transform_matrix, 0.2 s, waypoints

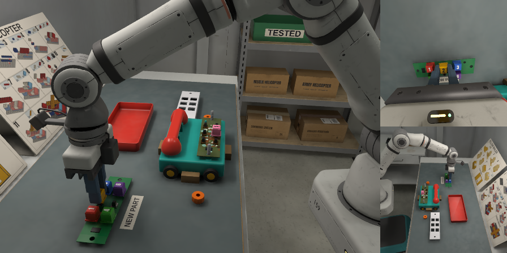R 667 31 54, -1 0 -100, -21 -98 0, 18. Camera 547 511 464, -9 -86 -49, -100 10 2
matrix: 0.979 -0.205 -0.008 0.667 -0.205 -0.979 0.004 0.031 -0.009 -0.003 -1.000 0.054; gripper: 0.018

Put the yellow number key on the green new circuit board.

matrix: 0.979 -0.205 -0.007 0.667 -0.204 -0.979 0.005 0.031 -0.007 -0.003 -1.000 0.041; gripper: 0.010
